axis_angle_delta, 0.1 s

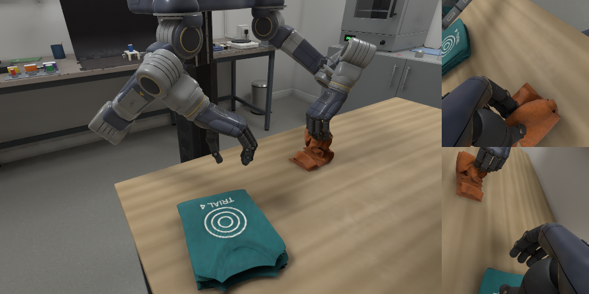R 372 -318 939, 6 7 -100, 69 72 10, 40, tips 15 19 125, 21 74 125, 4 74 125, -12 74 122, -28 77 109. L 428 19 889, 8 22 -97, 37 90 24, 5, tips 15 -38 124, 20 -59 125, 4 -58 125, -13 -53 122, -28 -54 109. Base. Camera 719 -700 1255, -61 62 -49, 72 70 -2

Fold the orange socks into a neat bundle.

right position: 0.0 0.0 0.0; gripper: 4.1; thumb: 0.0 0.0 0.0; index: 0.0 0.0 0.0; ring: 0.0 0.0 0.0; little: 0.0 0.0 0.0
left position: -1.4 -3.2 -1.1; rotation: 0.80 -0.24 -0.56 5.9; gripper: 0.0; thumb: 0.2 -2.0 -0.8; index: 0.0 1.1 -0.4; middle: 0.0 0.7 -0.3; ring: 0.0 0.0 0.0; little: 0.0 0.0 0.0
base: 0.0 0.0 0.0
